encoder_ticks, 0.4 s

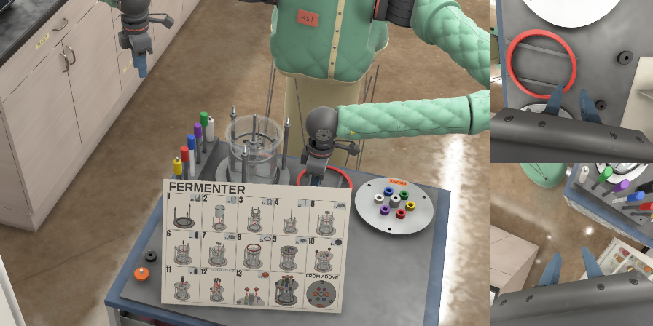R joints 104 79 -85 127 -77 103 -80, 556 -428 291, 0 0 -100, 78 63 0, 39. L joints 94 40 -101 118 89 -82 -14, 654 86 84, 0 1 -100, 100 -4 0, 31. Torso joints 709. Base. Camera 1897 184 1304, -71 -17 -68, -25 97 2
3227,2952,1085,3491,1174,3222,1137,39,3122,2501,902,3395,3058,1113,1892,31,709,0,0,2048

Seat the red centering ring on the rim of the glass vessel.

3229,2952,1087,3489,1177,3226,1137,39,3108,2520,893,3394,3039,1133,1875,28,706,0,0,2048
